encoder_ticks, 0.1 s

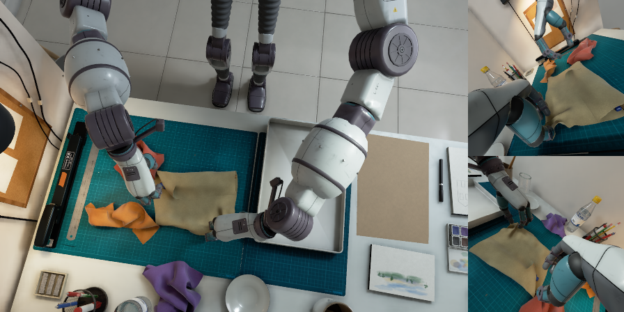R joints 49 27 -32 91 37 -84 19, 733 -164 103, -26 2 -96, 94 22 -25, 40, tips 22 28 153, 30 88 154, 6 88 154. L joints 70 22 -64 53 98 -51 -64, 839 54 31, 5 -13 -99, -30 94 -14, 25, tips 22 -36 153, 30 -80 155, 6 -81 155. Torso joints 529. Base. Camera 924 78 1038, -29 -3 -96, -14 99 1
2609,2358,1678,3083,2474,1097,2262,40,22,28,153,30,88,154,6,88,154,2845,2299,1320,2646,3163,1464,1317,25,22,-36,153,30,-80,155,6,-81,155,529,0,0,2048

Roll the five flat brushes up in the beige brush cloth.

2609,2358,1678,3083,2474,1097,2262,40,22,28,153,30,88,154,6,89,154,2848,2306,1319,2660,3160,1461,1329,27,22,-34,153,30,-82,155,6,-82,155,529,0,0,2048
